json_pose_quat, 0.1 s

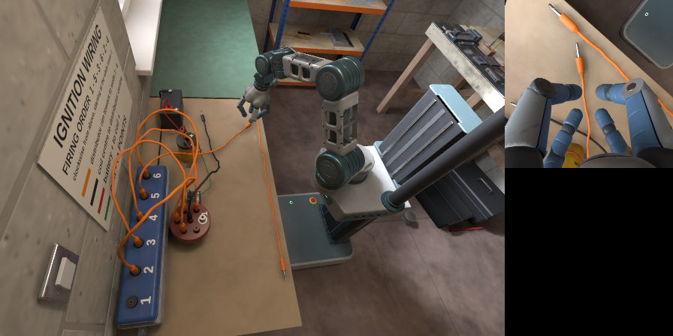R 419 -282 941, 9 -5 -99, 15 99 -4, 34, tips 0 -26 158, 27 0 158, 0 26 157, -27 0 157. Base. Camera 638 479 1715, -20 -53 -83, -98 15 14
{"arm": {"position": [0.419, -0.282, 0.941], "rotation": [0.046, 0.074, 0.996, -0.022], "gripper": 0.034, "thumb": [0.000, -0.026, 0.158], "index": [0.027, 0.000, 0.158], "middle": [0.000, 0.026, 0.157], "ring": [-0.027, 0.000, 0.157]}, "base": [0.000, 0.000, 0.000]}

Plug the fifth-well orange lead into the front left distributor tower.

{"arm": {"position": [0.425, -0.310, 0.898], "rotation": [0.003, 0.022, 1.000, -0.003], "thumb": [0.000, -0.027, 0.158], "index": [0.026, 0.000, 0.158], "ring": [-0.026, 0.000, 0.157]}}
